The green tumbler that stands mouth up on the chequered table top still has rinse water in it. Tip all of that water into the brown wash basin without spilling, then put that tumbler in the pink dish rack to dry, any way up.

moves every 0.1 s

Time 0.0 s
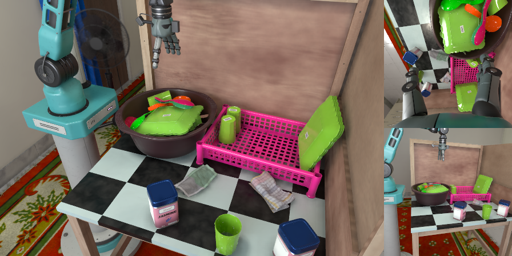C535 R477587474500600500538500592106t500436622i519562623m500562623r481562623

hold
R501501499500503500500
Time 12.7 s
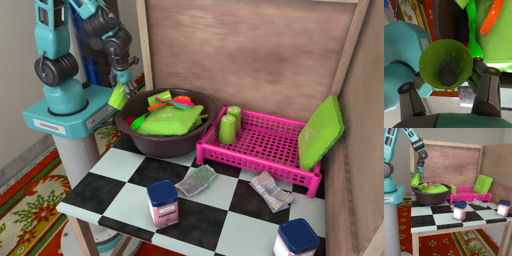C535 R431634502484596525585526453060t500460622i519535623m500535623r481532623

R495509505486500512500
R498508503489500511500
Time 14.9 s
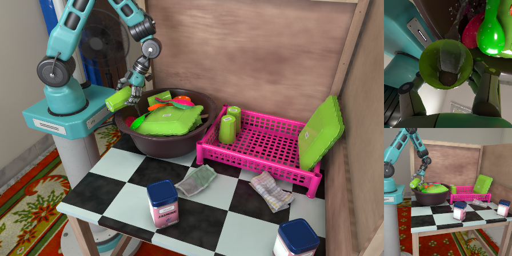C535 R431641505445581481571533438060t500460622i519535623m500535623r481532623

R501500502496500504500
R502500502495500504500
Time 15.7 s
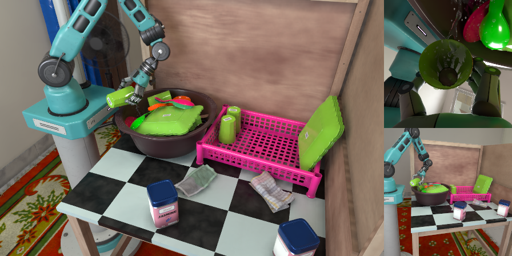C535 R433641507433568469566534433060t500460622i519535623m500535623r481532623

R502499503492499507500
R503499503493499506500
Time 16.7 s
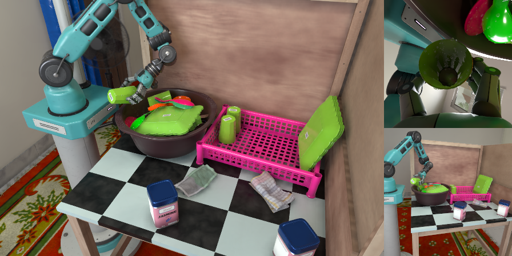C535 R434640508426555461562532429060t500460622i519535623m500535623r481532623

hold
R502497500502501497500
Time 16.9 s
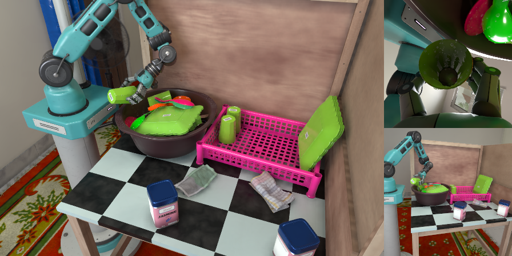C535 R434640508427555461562532429060t500460622i519535623m500535623r481532623

R504494499504502493500
R509489498506504487500
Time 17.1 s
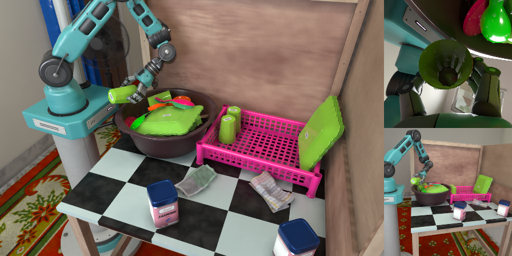C535 R434639508429560463563531429060t500460622i519535623m500535623r481532623

R514485497509506481500
R523481494511507477500
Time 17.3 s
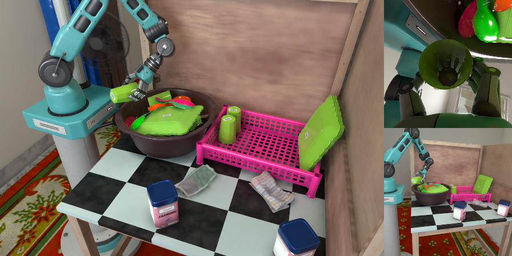C535 R437636507436571470564527428060t500460622i519535623m500535623r481532623

R531480492512508475500
R539481491512508475500
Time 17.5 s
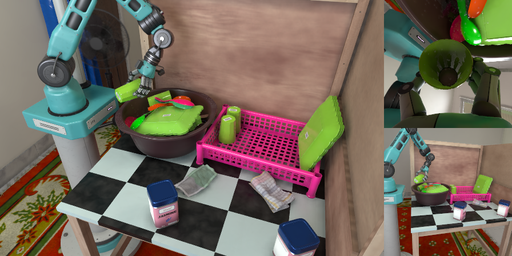C535 R444632506448583480564522426060t500460622i519535623m500535623r481532623

R543482490512507475500
R546484490512507476500
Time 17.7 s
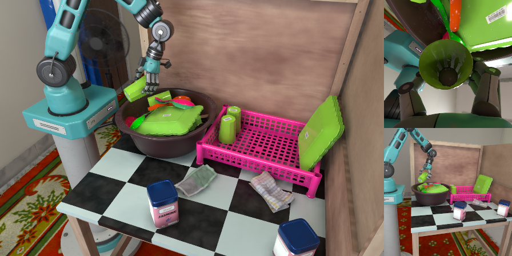C535 R453628504464593490564517425060t500460622i519535623m500535623r481532623

R548486489511507477500
R551489489510507478500
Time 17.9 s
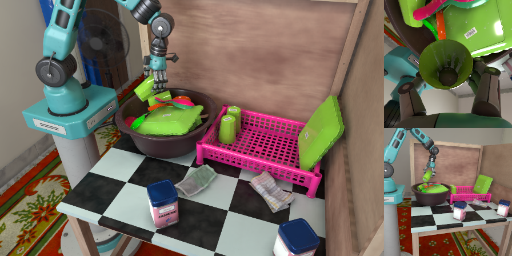C535 R463625502479598499562512423060t500460622i519535623m500535623r481532623

R553492489510507478500
R553494488510506479500
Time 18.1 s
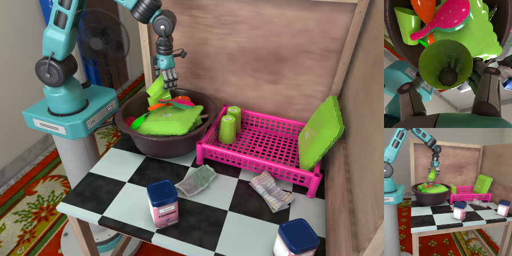C535 R472624500491600504560509421060t500460622i519535623m500535623r481532623

R554496488510506480500
R555500488510506480500
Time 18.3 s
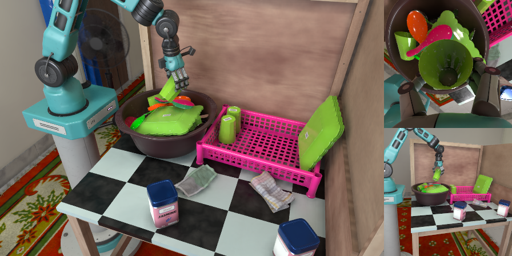C535 R487622497510599513557505418060t500460622i519535623m500535623r481532623

R555502488510506480500
R555505488509506481500
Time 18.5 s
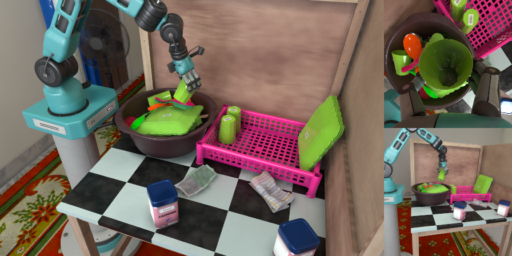C535 R499623495525595520554503416060t500460622i519535623m500535623r481532623

R556508488509506481500
R556511488508505482500
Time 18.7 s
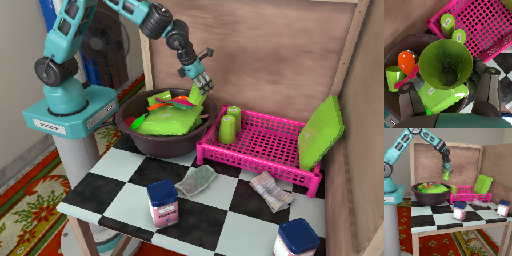C535 R511624492538589524551502414060t500460622i519535623m500535623r481532623

R556514489508505482500
R555518489508505482500
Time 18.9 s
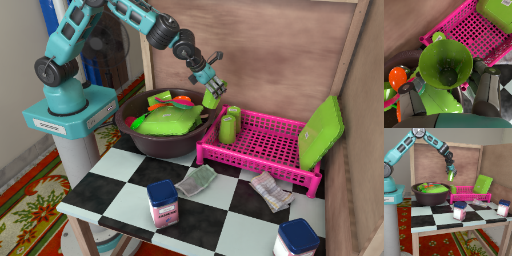C535 R523626490550582528548500412060t500460622i519535623m500535623r481532623

R555522489508505483500
R553526489507505485500
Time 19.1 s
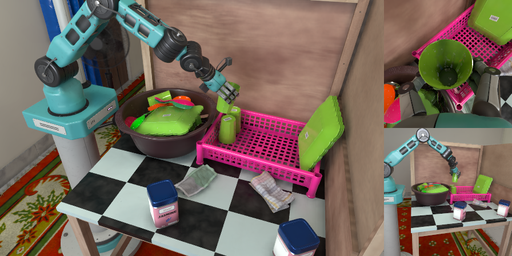C535 R535630487560574530545500411060t500460622i519535623m500535623r481532623

R552531490507505486500
R550537490506504488500
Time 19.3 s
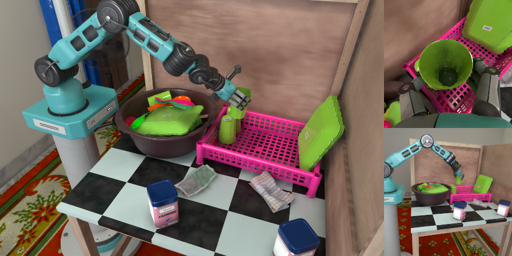C535 R546635485568566532542500409060t500460622i519535623m500535623r481532623

R547541491504503490500
R541546493502502494500
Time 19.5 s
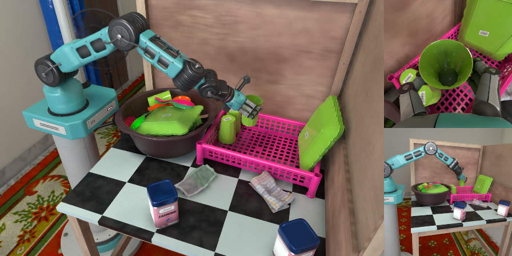C535 R556643483574559532540500408060t500460622i519535623m500535623r481532623

R534548495501501497500
R525547497
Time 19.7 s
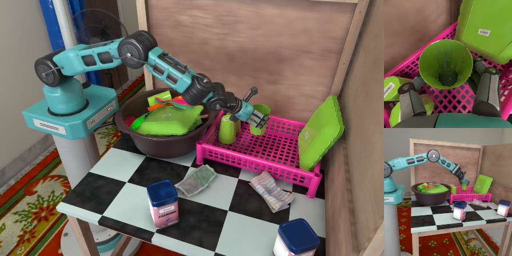C535 R564653481575558532539501408060t500460622i519535623m500535623r481532623

R518542498
R511536499
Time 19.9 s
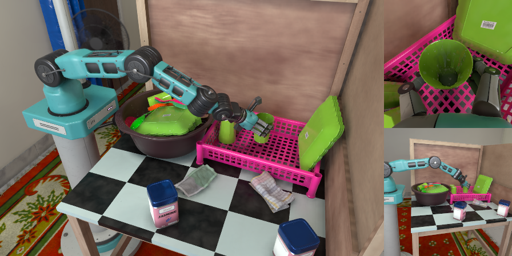C535 R568662481575557532539501408060t500460622i519535623m500535623r481532623

R506529499
R502520499
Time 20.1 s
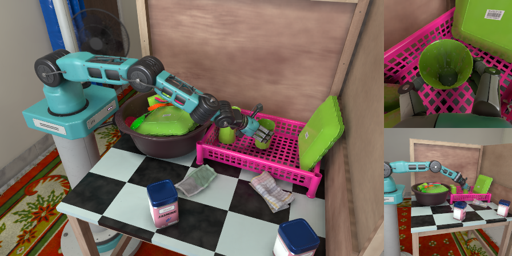C535 R569668481575557532539500408060t500460622i519535623m500535623r481532623

R501513500
hold
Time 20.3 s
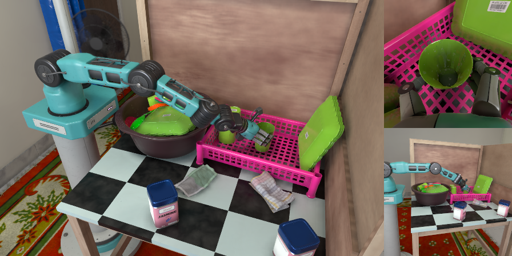C535 R569671481576557532539500408060t500460622i519535623m500535623r481532623

R500504500
hold
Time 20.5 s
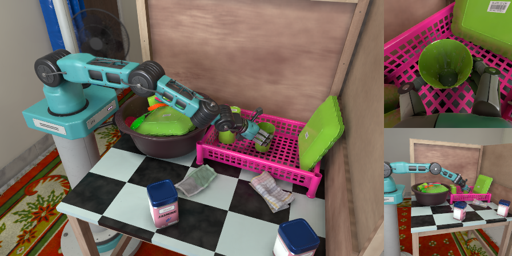C535 R570671481576557532539500408060t500460622i519535623m500535623r481532623

hold
hold
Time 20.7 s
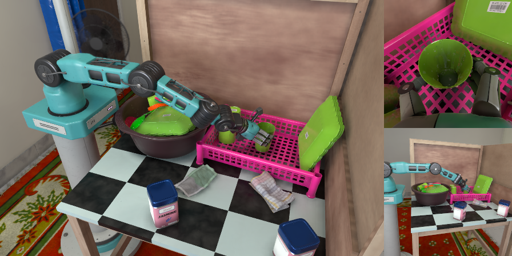C535 R570671481576557532539500408060t500460622i519535623m500535623r481532623

R499503500t500509500i500496500m500495500r500495499
Rt500501500i500499500m500499500r500499500
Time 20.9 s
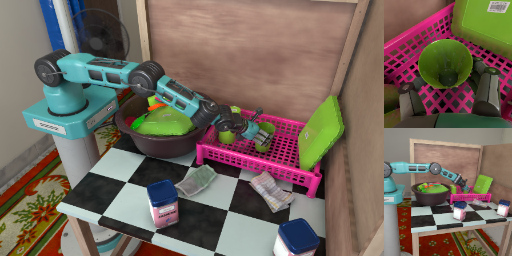C535 R570671481576557532539500408060t500460622i519535623m500535623r481532623

R499502500t500499500i500501500m500501500r500501500
hold
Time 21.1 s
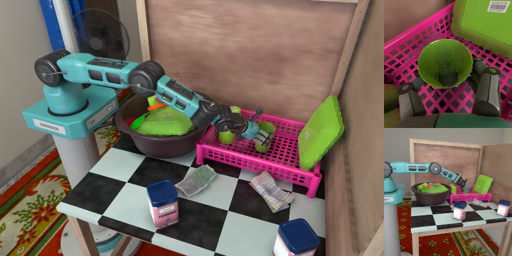C535 R570671481576557532539500408063t500458622i519536623m500536623r481533623

Rt500499500i500501500m500501500r500501500
Ri500501500m500501500r500501500
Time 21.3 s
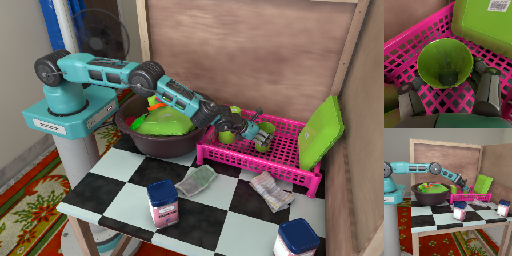C535 R569671481576557532539500408064t500458621i519536623m500537623r481533623

R500501500t500496500i500506500m500506500r500506500
R500500500t500492500i500509500m500509500r500512500
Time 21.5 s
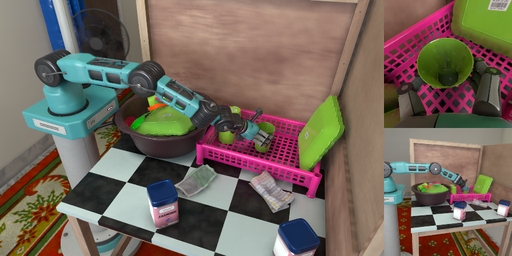C535 R569671481575557532539500408066t500457622i519538623m500538623r481535623

R497497499t500490500i500511500m500511500r500514500
R493493497t500490500i500511500m500511500r500514500
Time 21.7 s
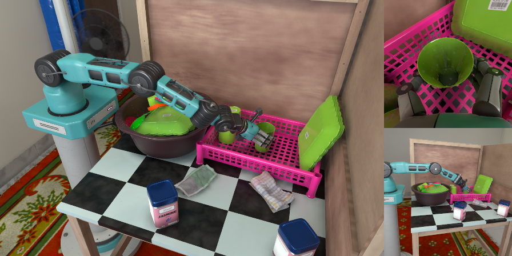C535 R569671480575557532539500408078t500452622i519544623m500545623r481543623

R488486494t500491500i500511500m500511500r500512500
R484479493t500492500i500508500m500508500
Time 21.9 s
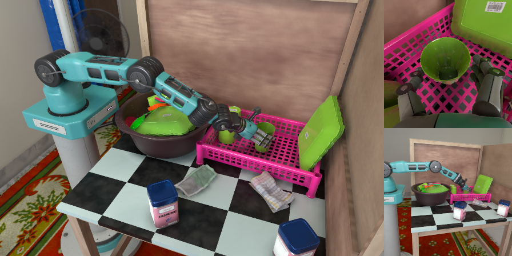C535 R567669479576557532539500408090t500446622i519551623m500551623r481551623

R481467492t500495500
R480460492r500502500
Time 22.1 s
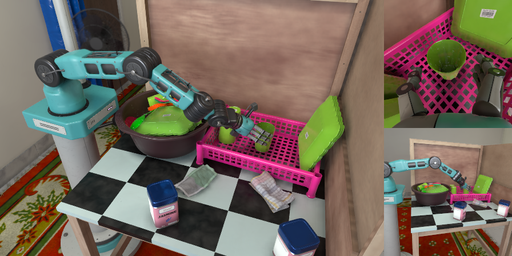C535 R563662478576557532539500408098t500443622i519555623m500555623r481555623

R483455492t500499500
R487457494t500501500
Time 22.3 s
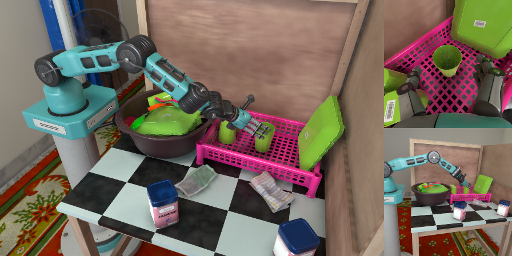C535 R559653476576557532539500408099t500442622i519556623m500556623r481556623

R492467496t500501500
R496479498
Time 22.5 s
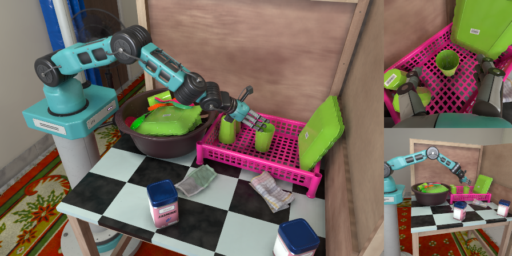C535 R557645475576557532539500408098t500443622i519556623m500556623r481556623

R499490500
hold
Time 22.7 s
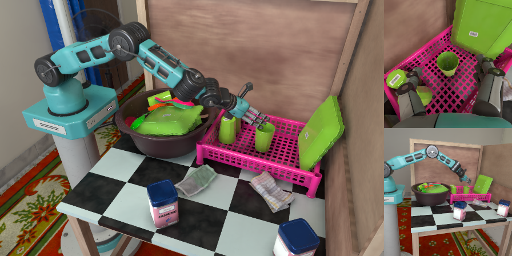C535 R556643475576557532539500408098t500443622i519556623m500556623r481556623

R500500500
hold
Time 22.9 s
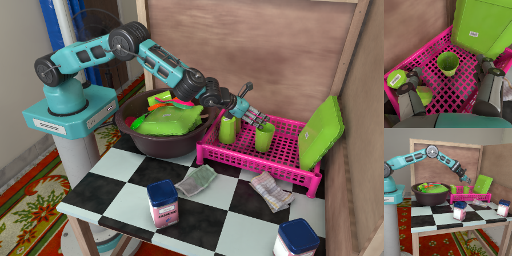C535 R556643475575557532539500408098t500443622i519556623m500556623r481556623

R500500500
hold
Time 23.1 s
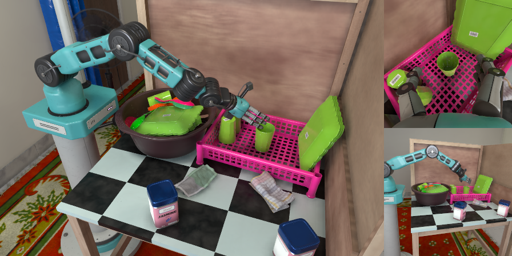C535 R556643475575557532539500408098t500443622i519556623m500556623r481556623

hold
hold
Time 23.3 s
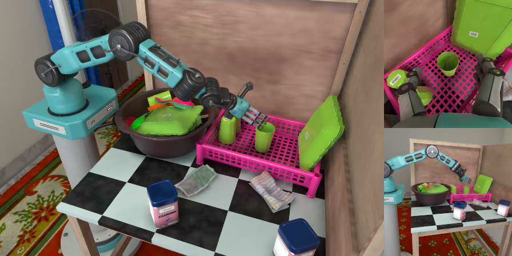C535 R556643475575557532539500408098t500443622i519556623m500556623r481556623

hold
hold
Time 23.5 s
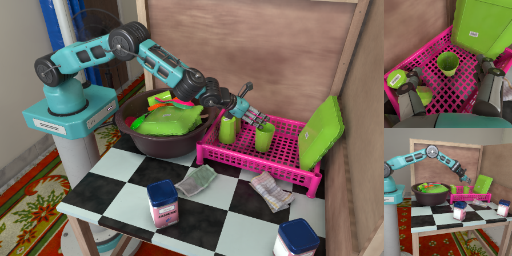C535 R556643475575557532539500408098t500443622i519556623m500556623r481556623

hold
hold
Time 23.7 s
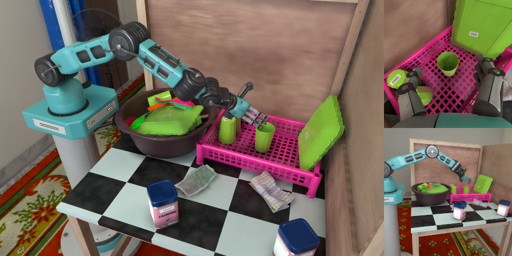C535 R556643475575557532539500408098t500443622i519556623m500556623r481556623

hold
hold
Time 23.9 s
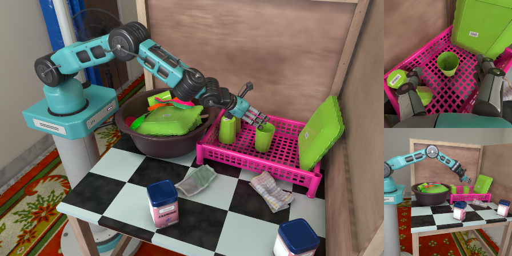C535 R556643475575557532539500408098t500443622i519556623m500556623r481556623

hold
hold
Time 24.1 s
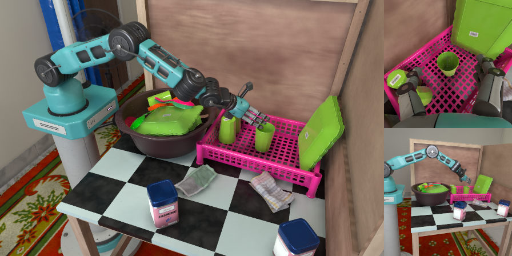C535 R556643475575557532539500408098t500443622i519556623m500556623r481556623

hold
hold
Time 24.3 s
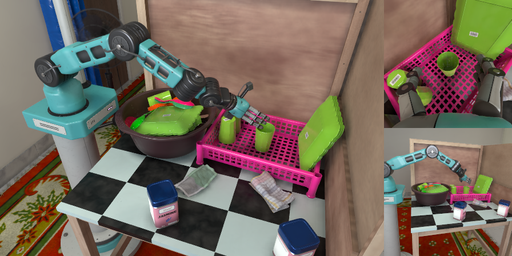C535 R556643475575557532539500408098t500443622i519556623m500556623r481556623

done
